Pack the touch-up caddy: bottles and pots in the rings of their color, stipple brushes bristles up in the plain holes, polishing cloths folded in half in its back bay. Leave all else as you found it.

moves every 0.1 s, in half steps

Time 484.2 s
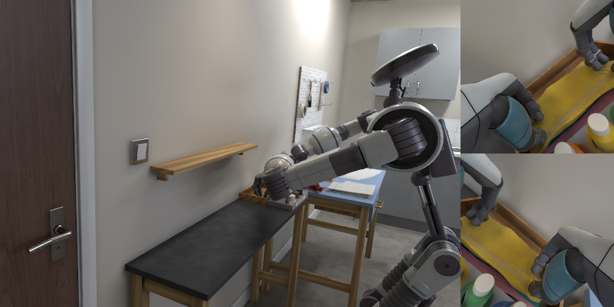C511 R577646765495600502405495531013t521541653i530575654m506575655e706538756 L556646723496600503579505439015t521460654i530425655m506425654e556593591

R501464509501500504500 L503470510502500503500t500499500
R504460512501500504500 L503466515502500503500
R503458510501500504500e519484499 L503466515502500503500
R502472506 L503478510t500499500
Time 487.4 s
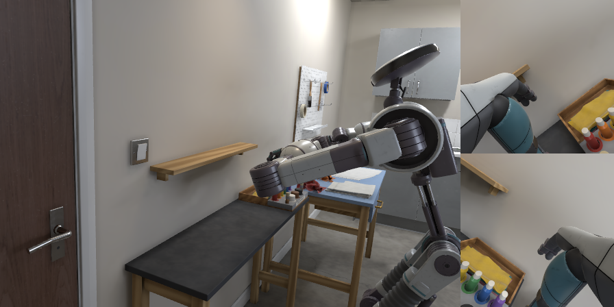C511 R617600763459590513414457527119t521486652i530630654m506630655e773544730 L573600683466590527571543445119t521514652i530370654m506370655e541583562

R549492500502500506500 L517494448501498502500e496502471
R544494500501500504500 L517494451501498502500
R537496501501500504500 L513498459
R529498499 L510498469500500503500
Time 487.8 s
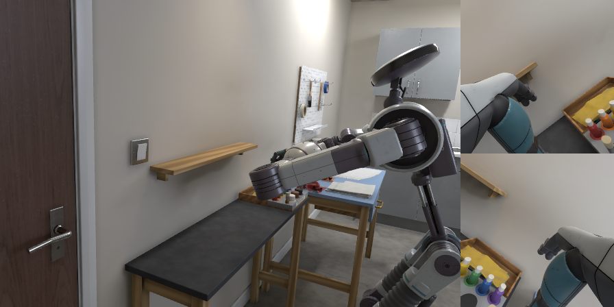C511 R626599763455588515416453527119t521486652i530630654m506630655e781543722 L576599673464589528571545446119t521514652i530370654m506370655e541583556

R517500500 L506498481
R510502500e507500493 L503500488
hold
R502500499
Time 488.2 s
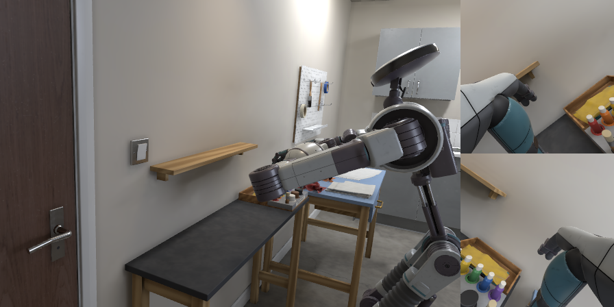C511 R629599763455588515416453527119t521486652i530630654m506630655e783542720 L577599670464589528570546446119t521514652i530370654m506370655e541584554

hold
hold
hold
hold
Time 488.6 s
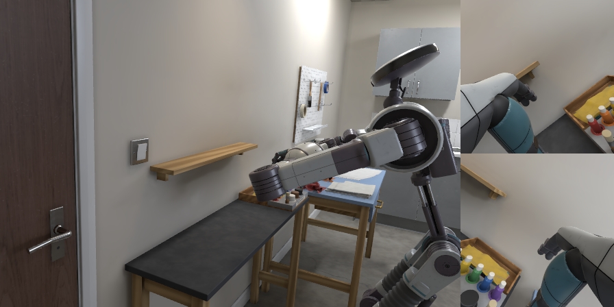C511 R629598763455588514416453527119t521486652i530630654m506630655e783542720 L577598670464589528570546446119t521514652i530370654m506370655e541584554

hold
hold
hold
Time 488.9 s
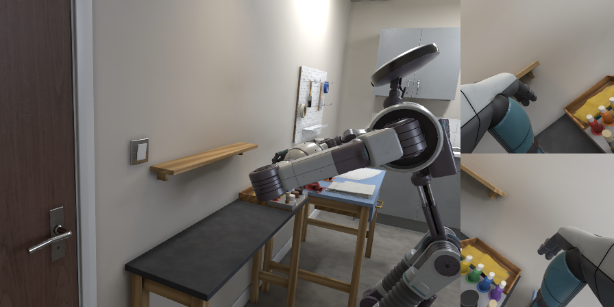C511 R629598763455588514416453527119t521486652i530630654m506630655e783542720 L577598670464589528570546446119t521514652i530370654m506370655e541584554

hold
hold
hold
hold
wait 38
done
